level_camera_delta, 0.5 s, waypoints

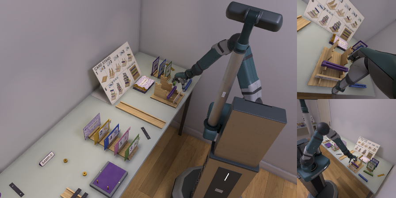R 286 1131 1331, 0 100 0, -62 0 78, 71, tips 15 -12 123, 15 104 124, 6 44 77. Base. Camera 1279, 5 69 72, 100 -7 0

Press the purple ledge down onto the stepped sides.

R500534499500500500484t500512501i500489502m501499497
